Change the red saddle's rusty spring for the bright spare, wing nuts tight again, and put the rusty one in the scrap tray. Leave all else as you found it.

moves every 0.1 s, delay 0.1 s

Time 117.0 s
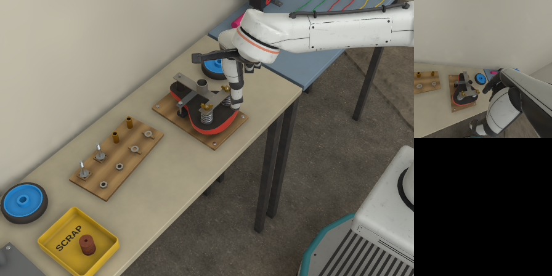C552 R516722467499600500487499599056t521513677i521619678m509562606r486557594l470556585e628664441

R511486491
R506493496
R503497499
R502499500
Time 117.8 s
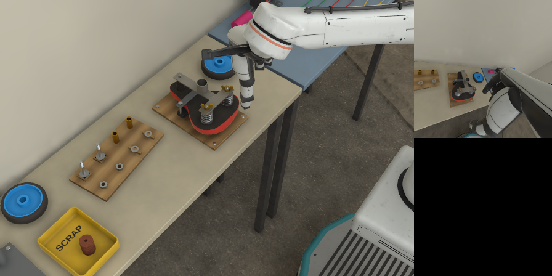C552 R521717463500600500487500599056t521513677i521619678m509562606r486557594l470556585e632663441

hold
hold
hold
hold
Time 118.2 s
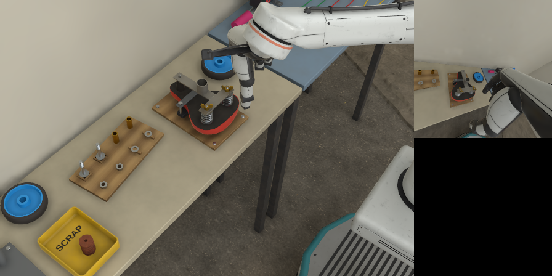C552 R521717463500600500487500599056t521513677i521619678m509562606r486557594l470556585e632663441

done
